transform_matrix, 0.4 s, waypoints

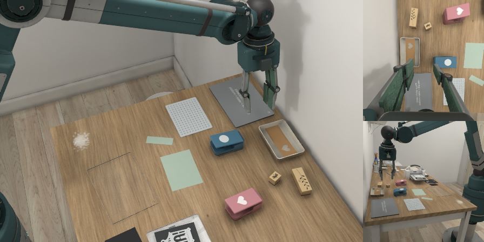R 954 0 924, 0 -21 -98, -100 3 0, 62. Camera 405 -849 1952, 22 63 -75, 93 -36 -3
matrix: -0.030 -1.000 -0.005 0.954 -0.977 0.031 -0.209 0.000 0.209 -0.002 -0.978 0.924; gripper: 0.062

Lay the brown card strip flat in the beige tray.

done
